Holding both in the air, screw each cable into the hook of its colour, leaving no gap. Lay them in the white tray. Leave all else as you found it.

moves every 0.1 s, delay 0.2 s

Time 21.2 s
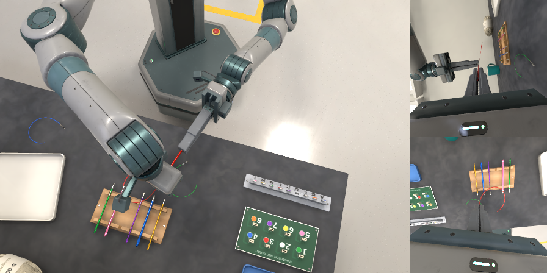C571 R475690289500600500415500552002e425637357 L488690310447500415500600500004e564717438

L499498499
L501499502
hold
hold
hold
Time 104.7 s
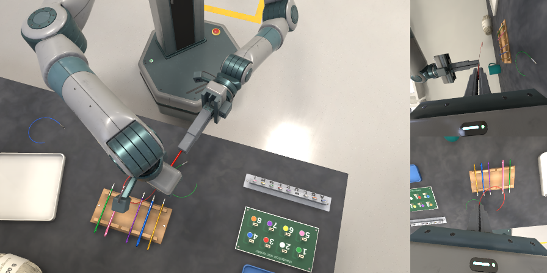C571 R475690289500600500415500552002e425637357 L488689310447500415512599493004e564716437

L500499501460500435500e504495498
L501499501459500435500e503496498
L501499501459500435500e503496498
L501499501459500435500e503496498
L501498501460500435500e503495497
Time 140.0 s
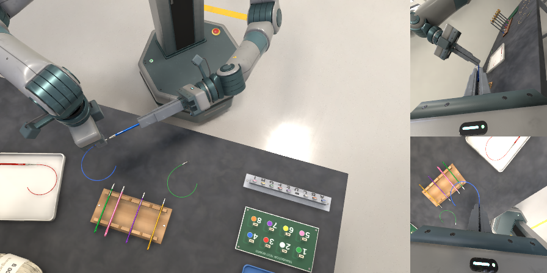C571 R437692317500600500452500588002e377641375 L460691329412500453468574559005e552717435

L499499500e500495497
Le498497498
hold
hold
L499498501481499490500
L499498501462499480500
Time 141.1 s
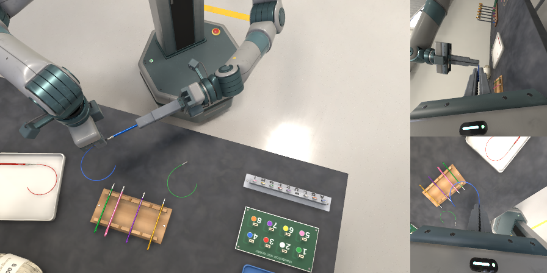C571 R437691316500600500453500588002e377641375 L459691328412500453491598518005e554715434

L500498500436500466500
L499498501436499467500
L499498501436499467500e494502501
L499498501436499466500
L500498501436500466500
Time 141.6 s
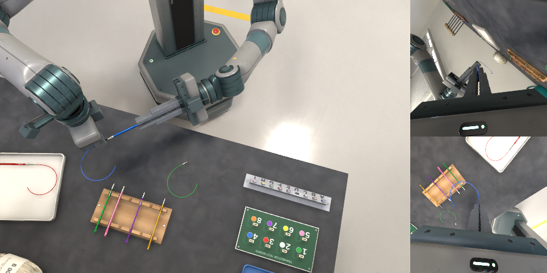C571 R437691316500600500453500588002e377641375 L459691328412500453533572439005e554714434

L500497501436500466500
L500497501436500466500
L499498501436500466500
L499498501436500467500
L500498502436500467500
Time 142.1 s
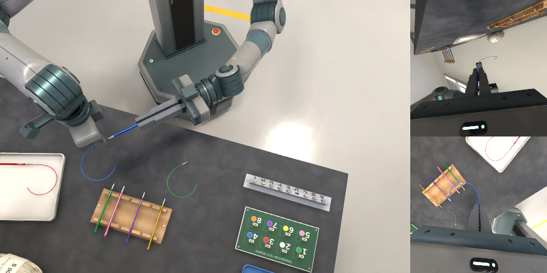C571 R437691316500600500453500588002e377641375 L459691328412500453547483413005e554715434

L500498502437500466500e494501500
L500497502437499466500
L501498502437500466500
L501498502437500467500
L501498502440500468500
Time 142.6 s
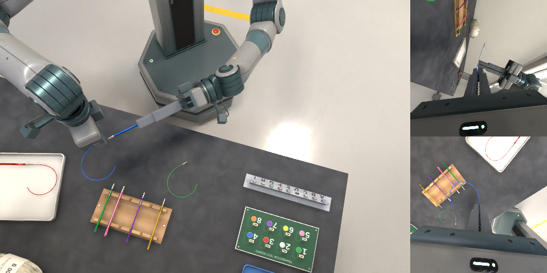C571 R437691317500600500452500588002e377641375 L459691328412500453519409463005e553715434

L501498502456500477500
L501498502474500486500
hold
hold
hold
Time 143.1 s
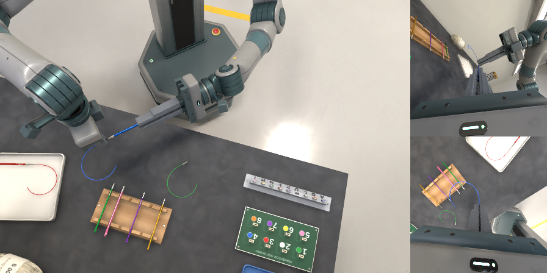C571 R437691317500600500452500588002e378641375 L459691328412500452483407531005e554715434

hold
hold
L502498503
hold
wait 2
L502499502520500512510
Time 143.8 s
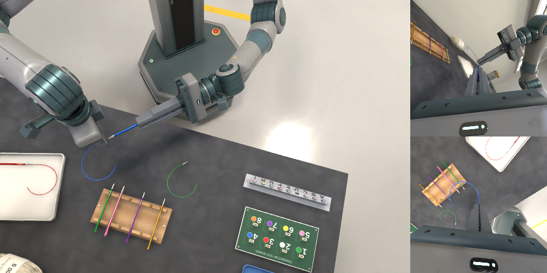C571 R437691317500600500452500588002e378641375 L459691329412500452481408534005e554715434

L501499502540500523508
L501499502557500531500e496501500
L501498502563500535500
L500498502566500536500
L500498502566500536500
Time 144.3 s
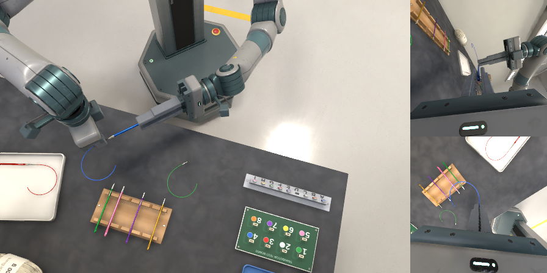C571 R437691317500600500452500588002e377641375 L460691329412500452499400503013e554715435

L500499502567500536500
L501499502567500536500
L501499502567500537500
L501498501567500537500
L501498501567500537500e495500500
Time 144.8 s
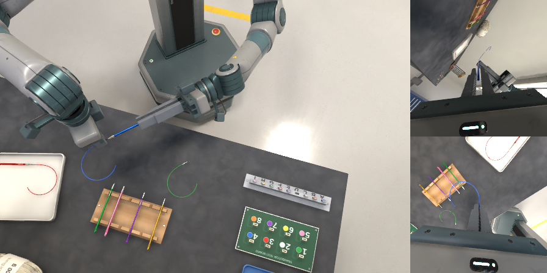C571 R437691317500600500452500588002e378641375 L460691329412500452540446426013e554716434

L501498501567500536500
L500498502567500536500
L500499502567500536500
L500499502567500536500
L500499502567500537500
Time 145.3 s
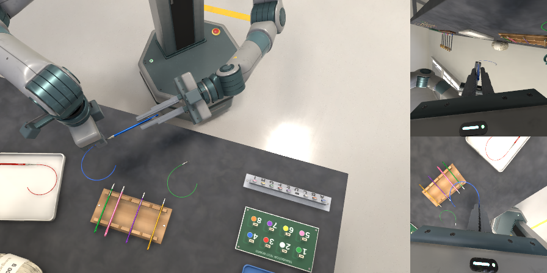C571 R437691317500600500452500588002e378641375 L460691329412500452543545421013e554715435

L500498502567500537500
L501498502567500536500e496500500
L501498502567500536500
L501498502567500536500
L500499502567500536500
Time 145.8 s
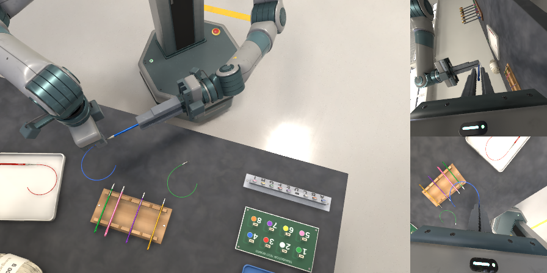C571 R437691317500600500452500588002e377641375 L460691329412500453503600494013e554715435

L500499502567500536500
L500499501567500536500
L500499501567500536500
L501499501567500536500
L501498502567500536500e496500500
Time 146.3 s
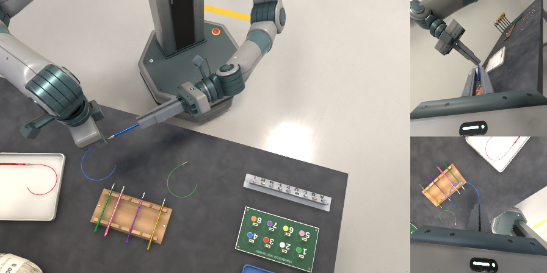C571 R437691317500600500452500588002e377641375 L460691329412500452461556573013e554716435

L501498502567500536500
L500498502564500535500
L500499502547500526500
L500499502
hold
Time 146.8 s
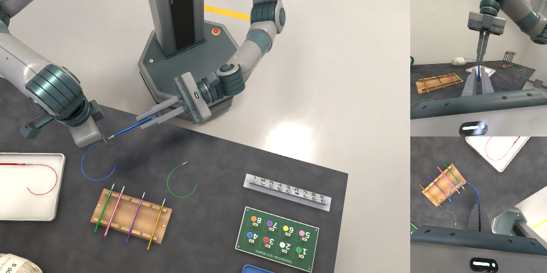C571 R437691317500600500452500588002e377641375 L460691329412500452457458580013e554716435

L500498502504500502487
hold
L500498502500500500500
hold
L501499502496500498500
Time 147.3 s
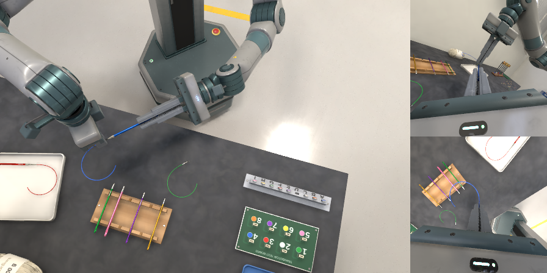C571 R437691317500600500452500588002e377641375 L460691329412500452464435567005e554716435

L501499502479500489500
L500499502460500478500
L500499501444500470500
L500499501437500466500
L501498501434500464500
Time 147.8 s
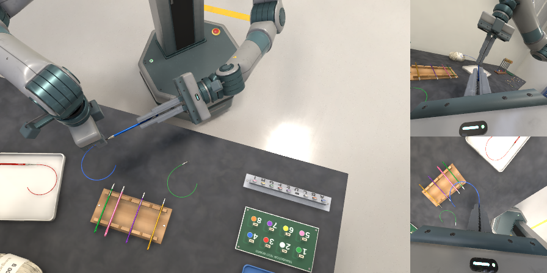C571 R437691317500600500452500588002e377641375 L460691329412500452458452577005e554716435

L501498502433500464500
L501498502433500463500
L501498501433500464500e496500499
L500499501432499464500
L500499501432499464500
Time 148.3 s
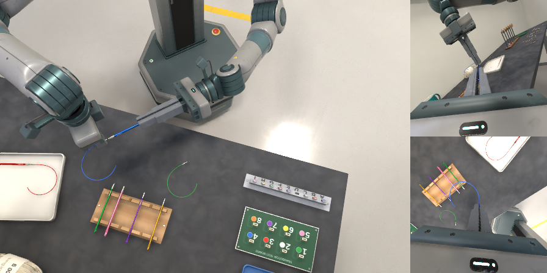C571 R437691317500600500452500588002e377641375 L460691329412500453458547578005e555715435

L500499501432499464500
L501498501432499464500
L501498501432499464500
L501498501432499464500
L501498501432499464500
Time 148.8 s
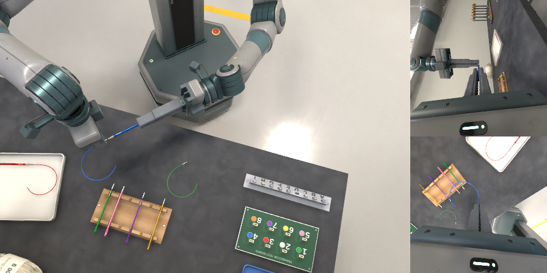C571 R437691317500600500453500588002e377641375 L460691329412500453498600503005e554716434

L501498501432499464500e496500500
L501498501432499464500
L500498501432499464500
L500498501432500464500
L500498502432500464500
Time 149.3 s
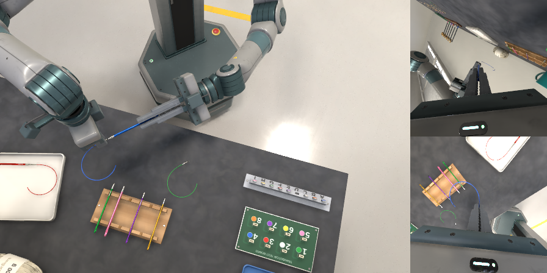C571 R437691317500600500453500588002e377641375 L460691329412500453540553425005e554715434

L501498502433500464500
L500498502432500464500
L500498502432500464500e495501500
L500498502432500464500
L500498502432500464500
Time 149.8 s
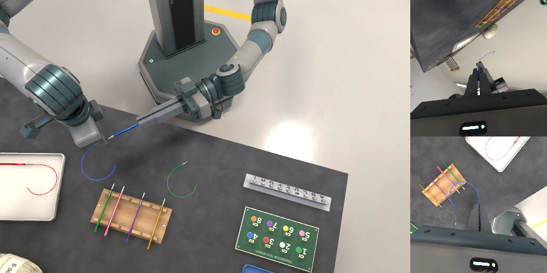C571 R437691317500600500452500588002e377641375 L460691329412500453542453422005e555715434

L500498502432500464500
L501498502432500464500
L501498502436500466500
L501498501453500475500
hold
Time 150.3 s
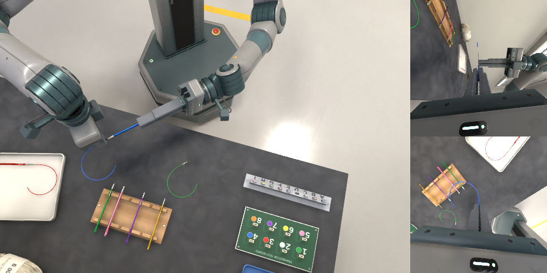C571 R437691317500600500452500588002e378641375 L460691329412500452502400497005e554715435

L500498502488500494500
hold
L500498502
hold
hold
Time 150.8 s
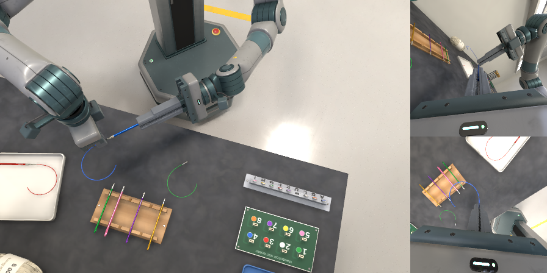C571 R437691317500600500452500588002e378641375 L460691329412500452480409536005e555715434

L500499502520500511510e494501500
L501498502541500522508
L501498502557500531500
L501499501564500535500
L500499501566500536500
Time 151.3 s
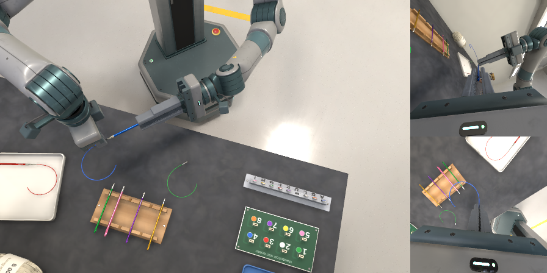C571 R437691317500600500452500588002e378641375 L460691329412500452492401513013e554715435

L500499502567500537500
L500498502567500537500
L501498502567500537500e496500500
L501498502567500536500
L500499502567500536500
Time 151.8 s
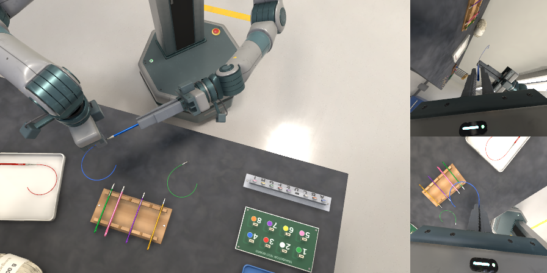C571 R437691317500600500452500588002e377641375 L460691329412500452536436433013e554715434

L500499502567500536500
L500499502567500537500
L501498501567500537500e497500499
L501498501568500537500
L501498502568500537500
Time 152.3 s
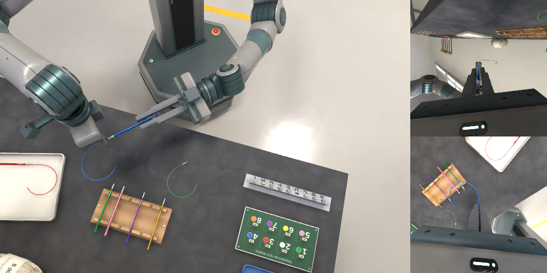C571 R437691317500600500452500588002e377641375 L460691329412500453545533417013e554715435

L500498502568500536500e497499499
L500499502567500536500
L500499502567500536500
L500499502567500536500
L501499502567500537500
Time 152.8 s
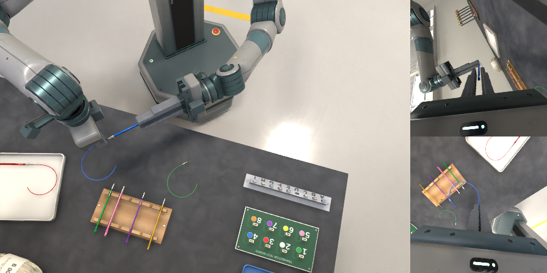C571 R437691317500600500452500588002e377641375 L460691329412500452509598484013e554715435

L501498501567500537500
L501498501568500537500e497499499
L501498501568500536500
L500498502568500536500
L500499502567500536500
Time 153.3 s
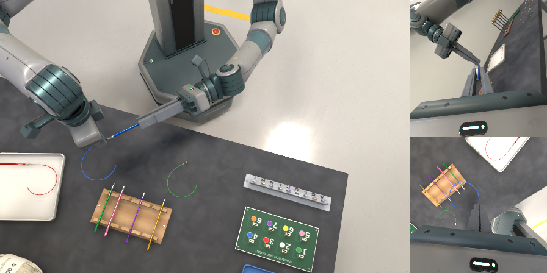C571 R437691317500600500452500588002e377641375 L460691329412500452464565567013e554716435

L500499502567500537500
L501499502567500537500
L501499502564500535500e496500499
L501498502547501525500
L500498502527501515500
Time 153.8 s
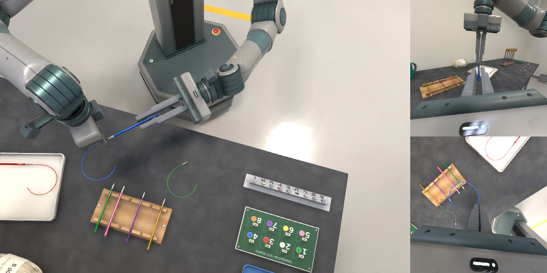C571 R437691317500600500452500588002e377641375 L460691329412500452455467583013e554715435

hold
L500499502504500502487
hold
hold
hold
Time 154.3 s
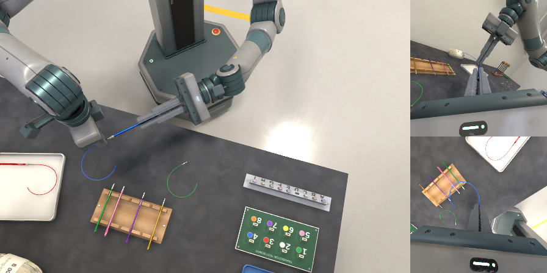C571 R437691317500600500452500588002e377641375 L460691329412500452464435567005e554716435

L500499502496500498500
L500499502479500489500
L500498502460500478500
L500498502444500470500
L501498501437500466500
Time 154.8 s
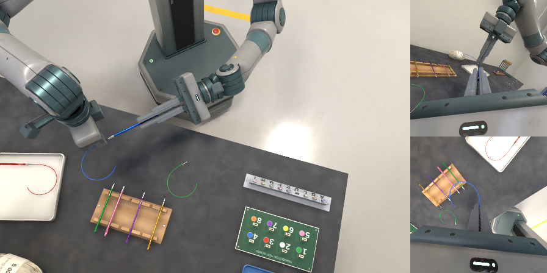C571 R437692317500600500452500588002e377641375 L460691329412500452460445573005e554716435

L501499501434500465500
L501499501433500464500
L500498501433500464500
L500498501433499463500e496500499
L500498501432499463500
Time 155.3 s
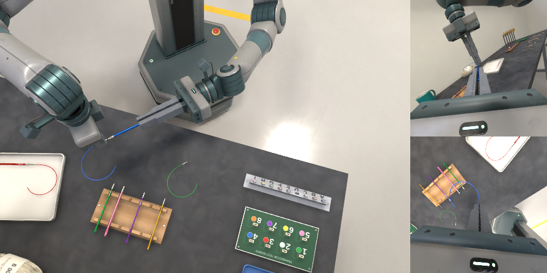C571 R437691317500600500452500588002e377641375 L460691329412500453456538582005e554715435

L500499501432499464500
L501499501432500464500
L501499501432499464500
L501498501432499464500
L501498501432499464500
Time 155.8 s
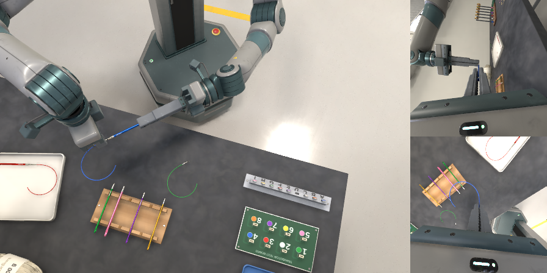C571 R437691317500600500453500588002e377641375 L460691329412500453493599512005e554716434

L500498501432499464500
L500498501432499464500
L500498501432499464500e495501500
L500498501432499464500
L500498501432500464500
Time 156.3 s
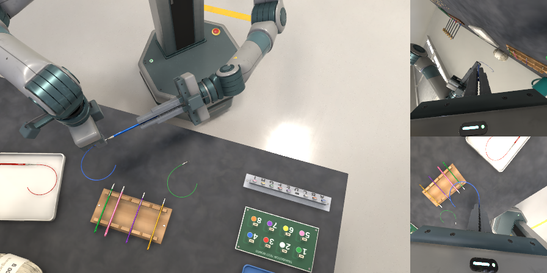C571 R437691317500600500452500588002e377641375 L460691329412500453537562431005e555715434

L500498502432500464500
L501498502433500464500
L500498502433500464500
L500498502432500464500
L500498501432500464500e494500500
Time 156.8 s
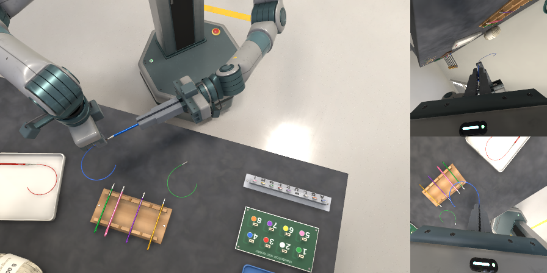C571 R437691317500600500452500588002e377641375 L460691329412500452544463418005e554715434

L500498501432500464500
L500498502432500464500
L500498502432500464500
L500498502436500466500
L500498502453500475500
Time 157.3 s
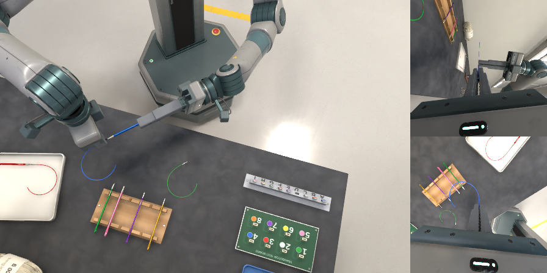C571 R437691317500600500452500588002e378641375 L460691329412500452507401487005e554715435

hold
L500498502488500494500
hold
hold
hold
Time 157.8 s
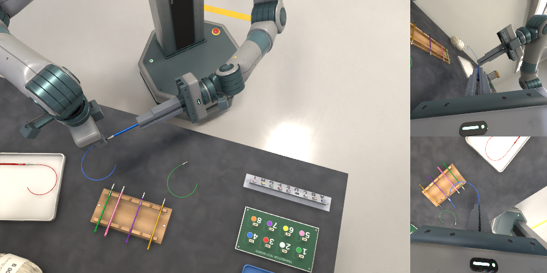C571 R437691317500600500452500588002e378641375 L460691329412500452480409536005e555715435

L501498501520500511510
L501498502540500522508e495500499
L501499502557500531500
L500499502563500535500
L500499502566500536500
